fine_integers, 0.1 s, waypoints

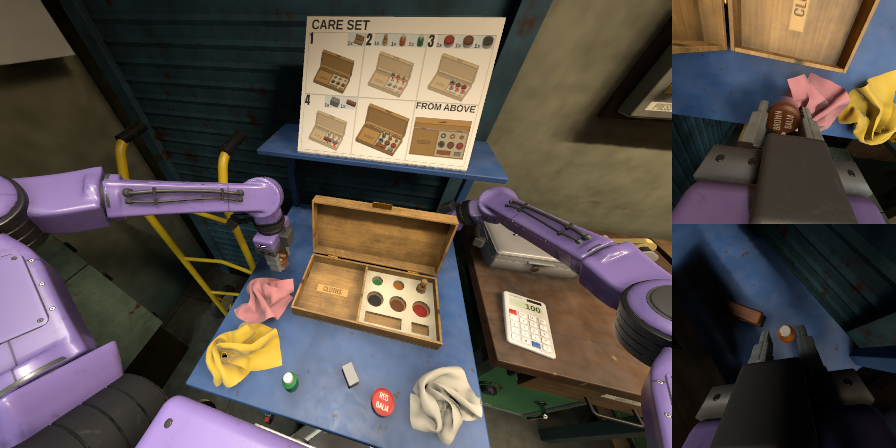R 716 -118 906, 30 60 -74, 90 -44 1, 36. L 445 268 926, 0 0 -100, -100 -3 0, 44. Base. Camera 129 23 1412, 69 20 -69, 27 -96 0
71634,-11765,90557,-22251,-14012,-8594,3621,44479,26824,92577,22511,-21822,-6,4381,0,0,0

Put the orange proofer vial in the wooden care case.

71660,-11770,90543,-22246,-13967,-8640,3621,44460,26809,92603,22581,-21770,67,3793,-16,0,4
